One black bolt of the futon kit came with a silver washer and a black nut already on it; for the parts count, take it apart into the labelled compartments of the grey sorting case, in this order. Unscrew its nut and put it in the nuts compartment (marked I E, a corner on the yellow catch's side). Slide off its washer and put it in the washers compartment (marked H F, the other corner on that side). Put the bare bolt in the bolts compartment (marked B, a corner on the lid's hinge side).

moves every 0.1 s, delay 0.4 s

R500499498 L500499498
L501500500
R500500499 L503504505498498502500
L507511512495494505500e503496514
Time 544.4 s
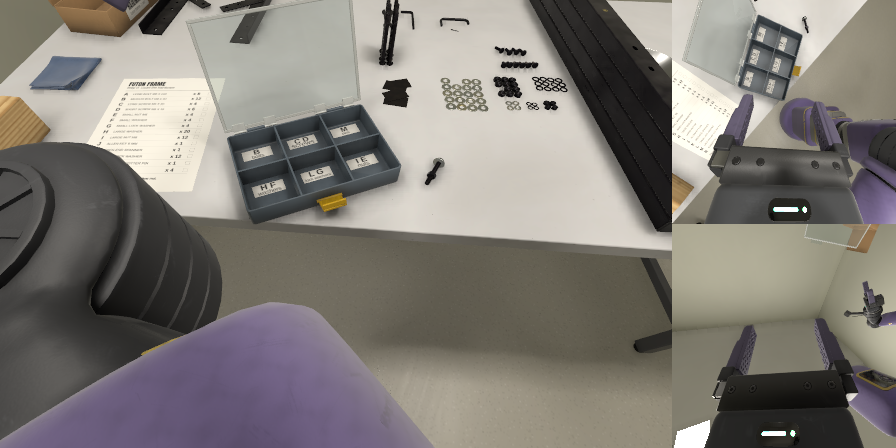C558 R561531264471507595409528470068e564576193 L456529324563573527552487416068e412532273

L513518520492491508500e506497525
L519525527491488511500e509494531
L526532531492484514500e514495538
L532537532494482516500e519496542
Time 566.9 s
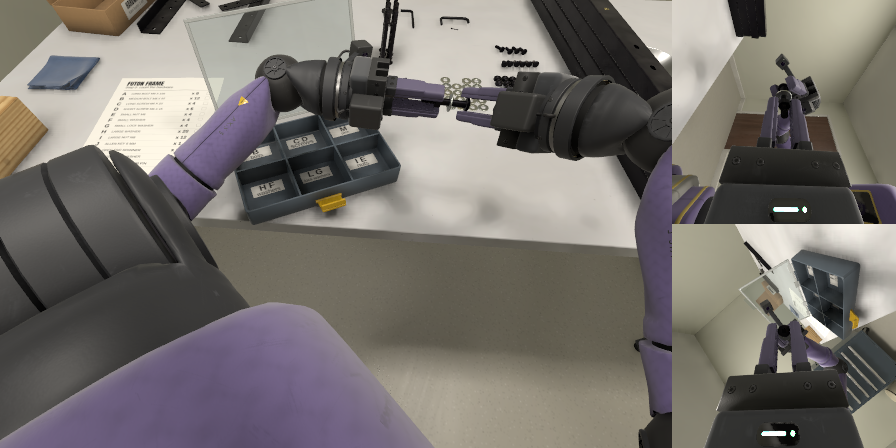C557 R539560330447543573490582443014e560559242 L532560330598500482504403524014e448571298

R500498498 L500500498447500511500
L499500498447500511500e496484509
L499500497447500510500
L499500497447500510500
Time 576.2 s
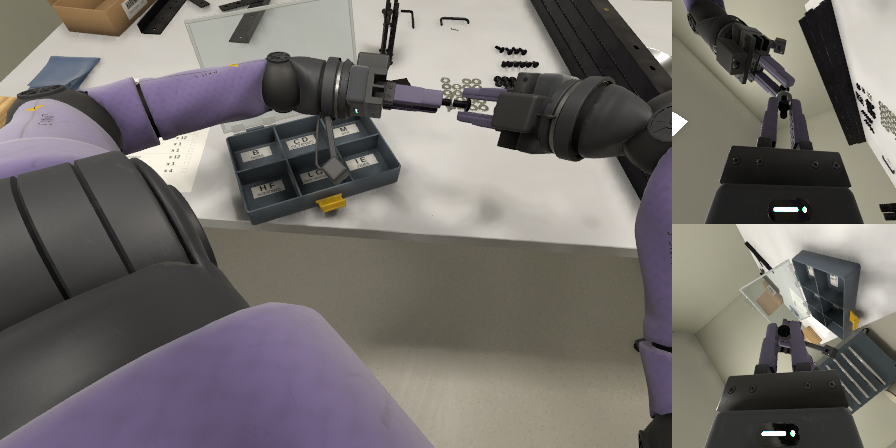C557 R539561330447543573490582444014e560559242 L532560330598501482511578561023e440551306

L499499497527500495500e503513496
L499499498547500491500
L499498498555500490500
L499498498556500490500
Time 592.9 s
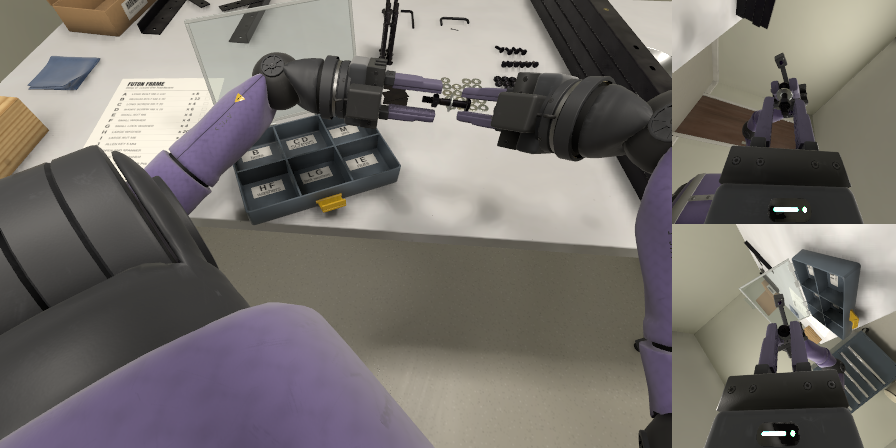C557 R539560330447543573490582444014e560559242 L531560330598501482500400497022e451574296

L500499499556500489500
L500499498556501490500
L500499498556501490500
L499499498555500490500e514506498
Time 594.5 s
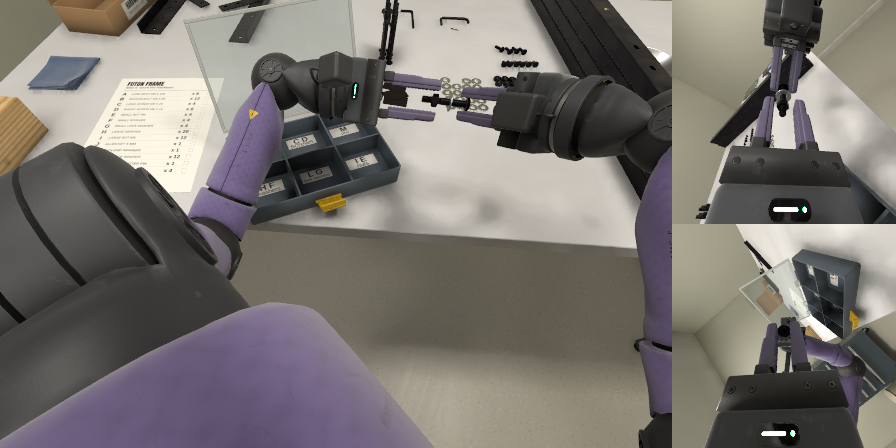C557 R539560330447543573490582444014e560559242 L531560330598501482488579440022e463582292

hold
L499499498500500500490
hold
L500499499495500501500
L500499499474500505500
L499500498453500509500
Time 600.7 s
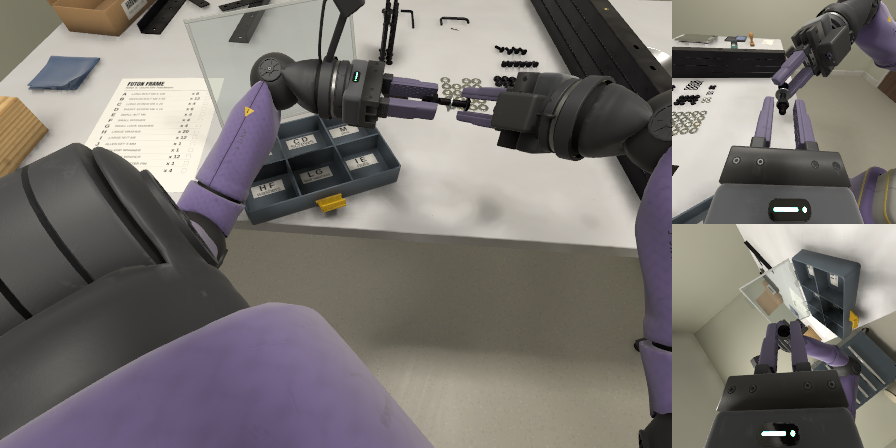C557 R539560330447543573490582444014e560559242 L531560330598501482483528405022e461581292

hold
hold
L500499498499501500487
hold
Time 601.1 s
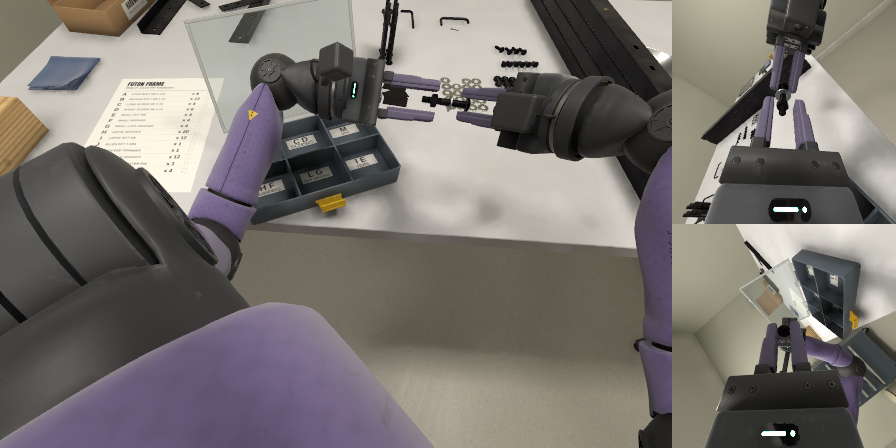C557 R539560330447543573490582444014e560559242 L531560330598501483488577437022e463582291

L499499498500500500500
hold
L500499498
hold
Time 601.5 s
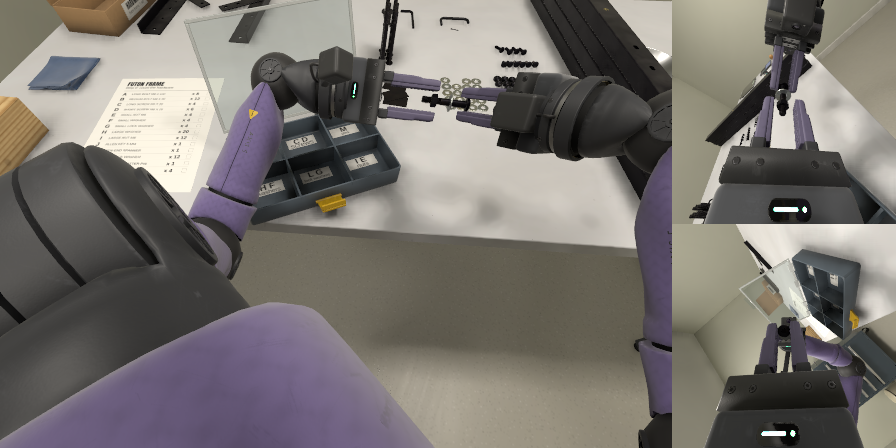C557 R539561330446543573490582444014e560559242 L531560330598501482488577437015e463582292

hold
L499499498500500500490
hold
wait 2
L500499498486500502500
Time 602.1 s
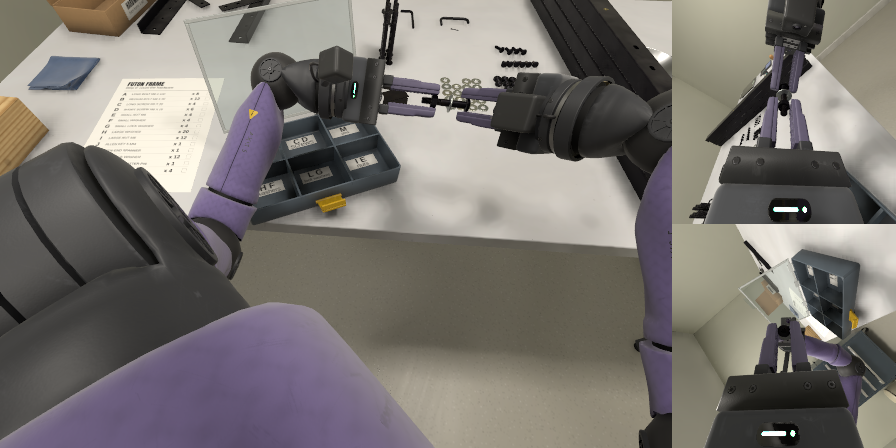C557 R539561330446543572490582444014e560559242 L531560330598501482488577437014e463582291

L500499498462500507500
L499499498448500510500
L499499498445499510500
L499499498444499510500e495497503
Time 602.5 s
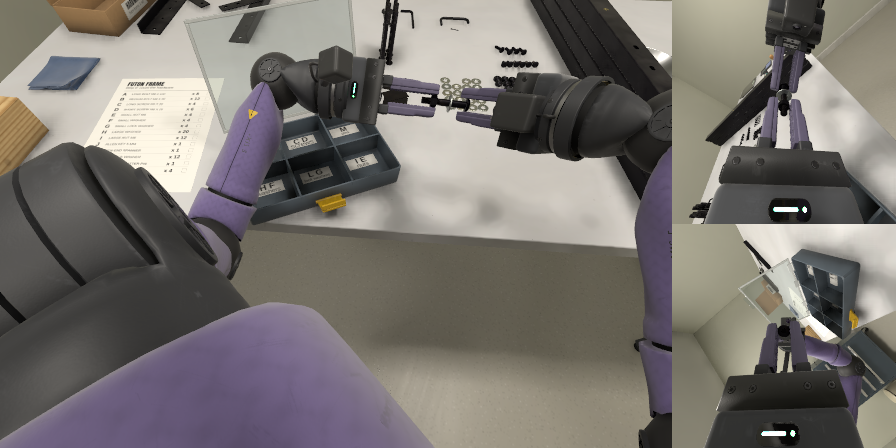C557 R539560330446543572490582444014e560559242 L531560330598501482487571430013e463582292

L499500498444500510500
L500500498444500510500
L500499498444500511500
L499499498444500511500
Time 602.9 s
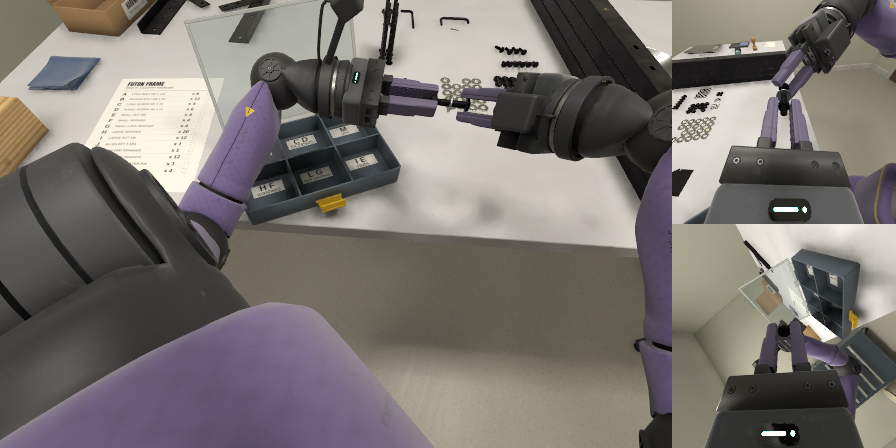C557 R539561330446543572490582444014e560559242 L531560330598501482482495402013e459581293

L499499498444499511500
L499499498444499511500
L499499498443500511500e492492506
L499499498444500510500
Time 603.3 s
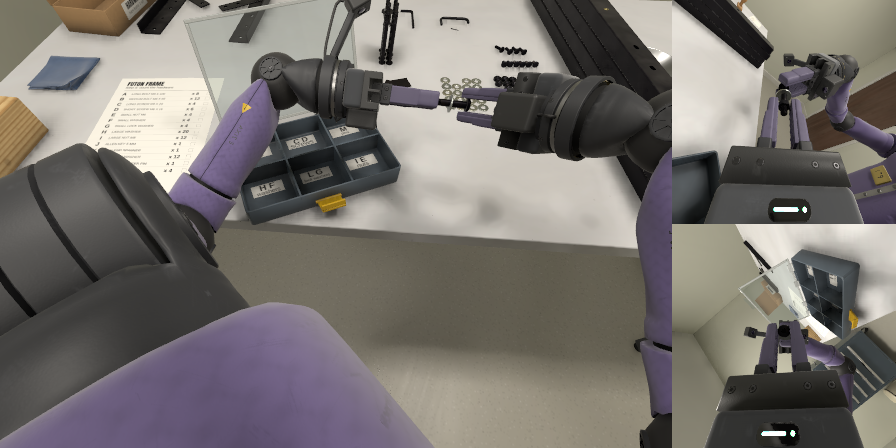C557 R539560330446543572490582444014e560559242 L531560330598500482491414450013e455578294

L500499498444500510500
L499499497444500511500
L499499498444500511500
L499499498445500510500
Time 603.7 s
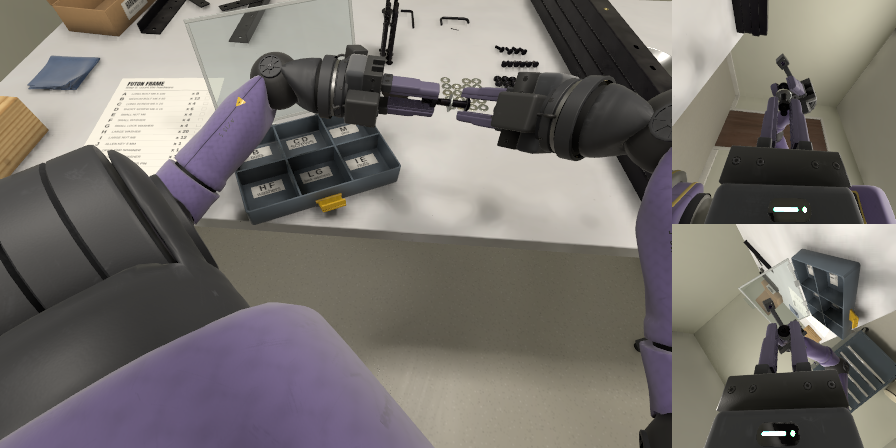C557 R539560330446543573490582444014e560559242 L531560330598500482506406533013e450574296

L499499498445500510500
L499499498444500511500
L499499498444500511500
L499499498445500511500
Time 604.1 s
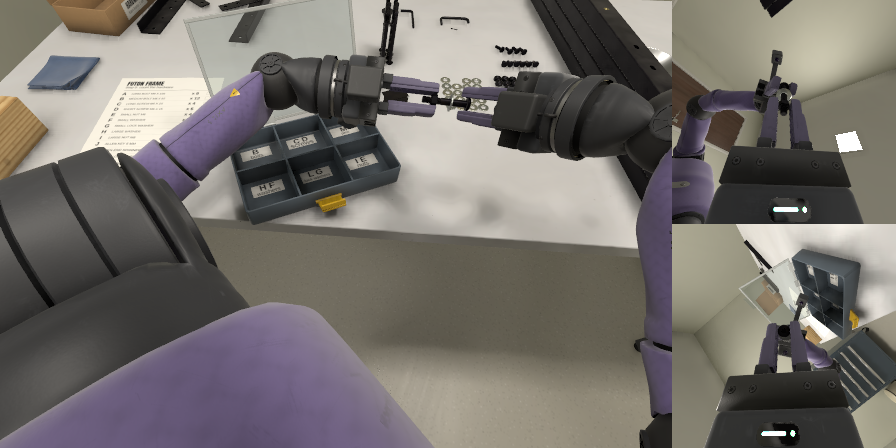C557 R539560330446543573490582444014e560559242 L531560330598500482517465592013e445567299

L499499498445500510500e497483509
L499498498444500510500
L499498498444500510500
L499499498460500508500
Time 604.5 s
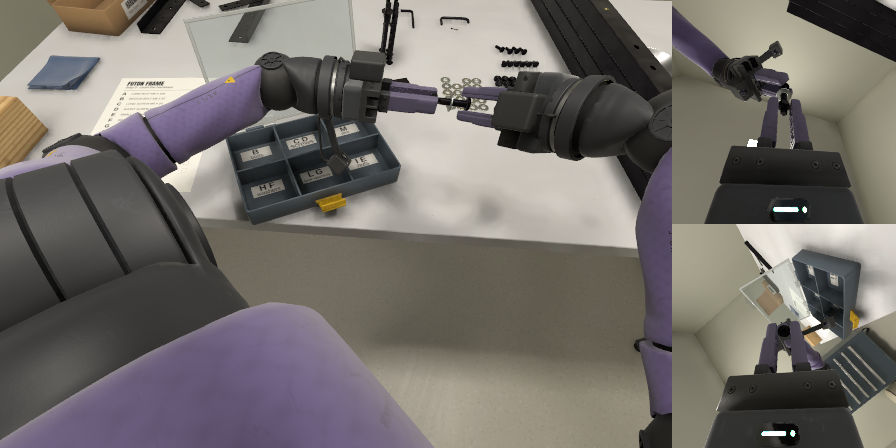C557 R539560330447543573490582444014e560559242 L531560330598501482515550586013e440559303

L499499498483500503500
hold
L499498498500500500500
hold
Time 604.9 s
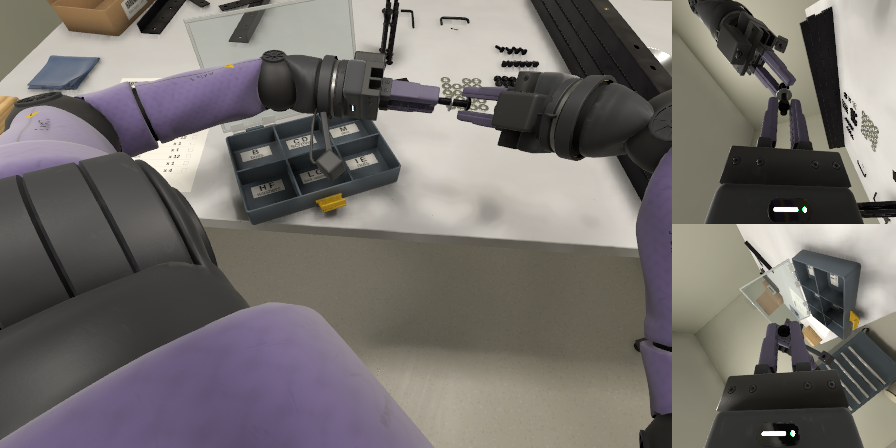C557 R539560330447543573490582444014e560559242 L531560330598501482506593536013e439551306

L499499498501500500510
L499499498501500500509
hold
hold
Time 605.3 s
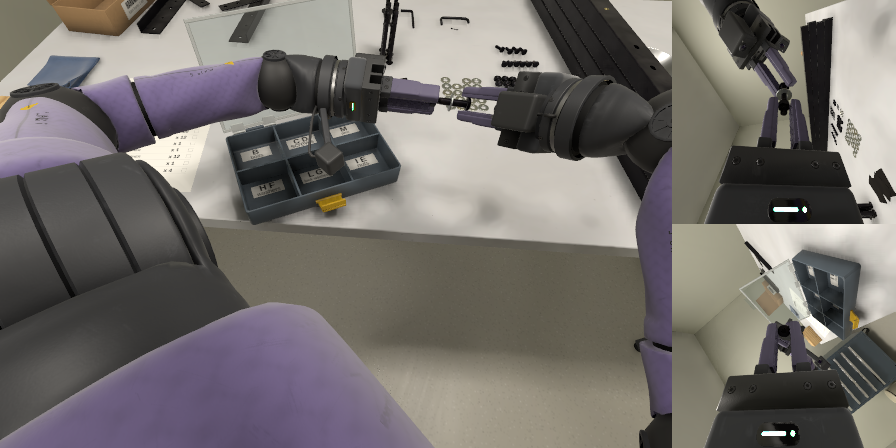C557 R539560330447543573490582444014e560559242 L531560330598501482505594533013e439551306

hold
L499499497515500497500
L499499497538500493500e504517495
L499498498552500490500
L499499498555500490500
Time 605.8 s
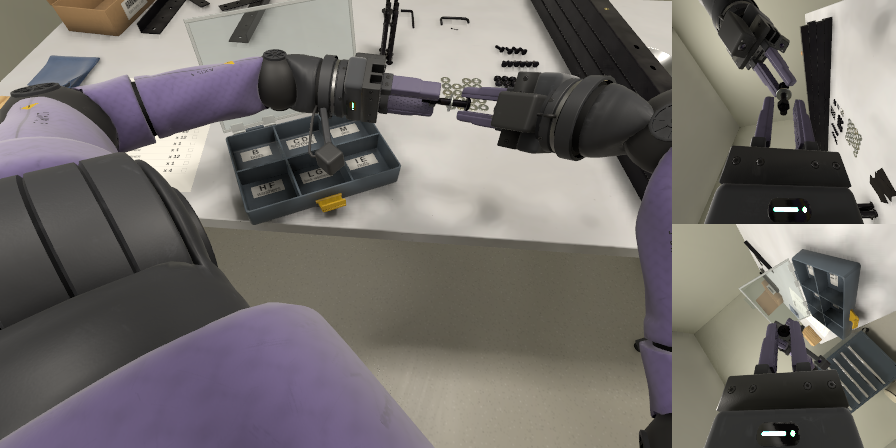C557 R539560330446543573490582444014e560559242 L531560330598501482505594533022e439551306

L499499498556501490500
L499499498556501490500
L500499498556500490500
L500499498555500490500e513520492
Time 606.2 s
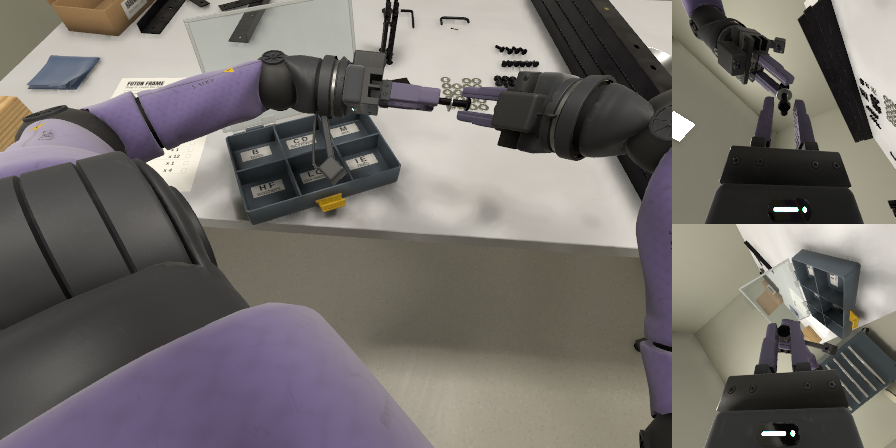C557 R539560330447543573490582444014e560559242 L531559330598500482514558580022e440558303

L499498498555500489500
L499499498556500489500
L500499498556501490500
L500499498556501490500
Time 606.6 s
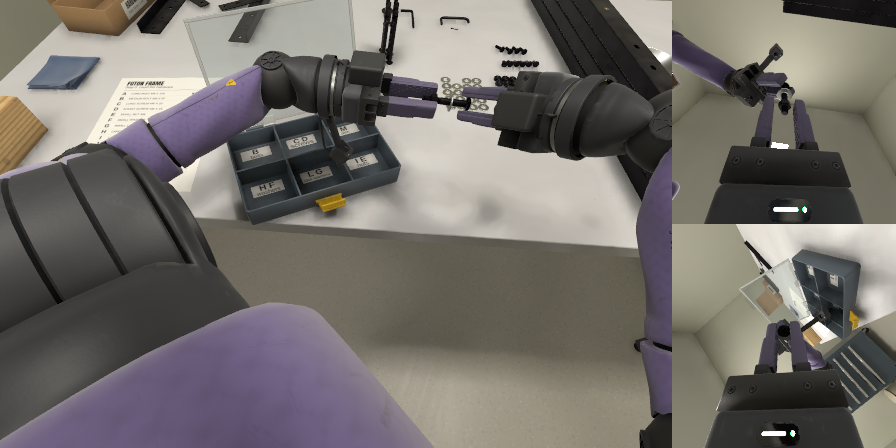C557 R539560330447543573490582444014e560559242 L531560330598501482518475595022e444566299

L500499498556500490500
L500499499556500489500
L500499498556501489500
L499499498556500490500
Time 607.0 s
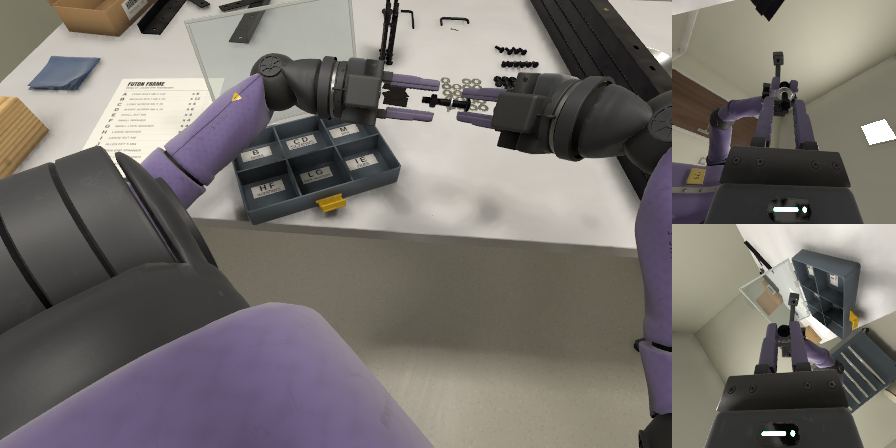C557 R539561330447543573490582444014e560559242 L531560330598501482507406533022e449573296

L499499498556500490500
L500499499556501490500
L500499499556501490500
L500499498555501489500
